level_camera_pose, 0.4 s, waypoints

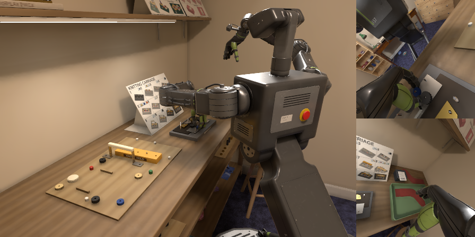R 303 189 1405, 0 100 0, -40 0 92, 96, tips 15 -12 123, 21 106 124, 4 106 125, -13 107 122, -28 104 102. L 103 525 1209, 0 100 0, -64 0 77, 24, tips 14 -27 123, 24 -64 124, 6 -68 125, -10 -42 57, -22 -41 52. Base. Camera 574, -1 37 93, 100 1 0
R576547601500600500460500592096t500500500i500500500m500500500r500500500l500500500 L526631552500600500436500577024t500500500i500500500m500500500r500500500l500500500 B500500500

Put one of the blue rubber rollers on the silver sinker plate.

L526624552500600500436500576031t502506501i500499501r500501501l501501501 B500500499
